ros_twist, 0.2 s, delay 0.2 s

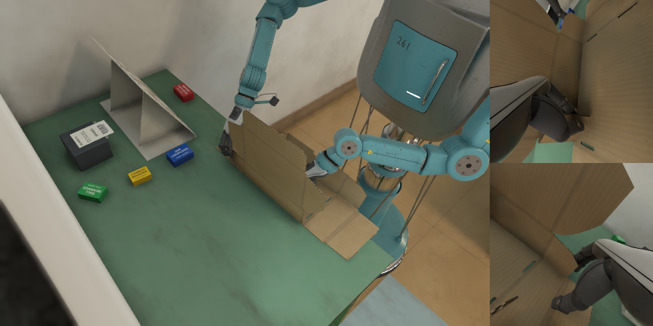R 545 -206 45, -3 17 -98, 97 23 0, 63, tips 15 8 125, 21 86 125, 4 86 125. L 504 54 32, 19 28 -94, -82 57 0, 0, tips 15 -30 123, 20 -42 122, 3 -43 123. Base. Camera 961 472 849, -37 -56 -74, -85 53 2

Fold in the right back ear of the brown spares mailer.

right_twist: {linear: {x: -0.088, y: 0.100, z: 0.011}, angular: {x: -0.29, y: -0.02, z: -0.10}}
right_gripper: {position: 0.063}
right_thumb: {thumb_x: 0.000, thumb_y: 0.000, thumb_z: 0.000}
right_index: {index_x: 0.000, index_y: 0.000, index_z: 0.000}
right_middle: {middle_x: 0.000, middle_y: 0.000, middle_z: 0.000}
left_twist: {linear: {x: 0.000, y: 0.000, z: 0.000}, angular: {x: 0.00, y: 0.00, z: 0.00}}
left_gripper: {position: 0.000}
left_thumb: {thumb_x: 0.000, thumb_y: 0.000, thumb_z: 0.000}
left_index: {index_x: 0.000, index_y: 0.000, index_z: 0.000}
left_middle: {middle_x: 0.000, middle_y: 0.000, middle_z: 0.000}
cmd_vel: {linear: {x: 0.000, y: 0.000}, angular: {z: 0.00}}
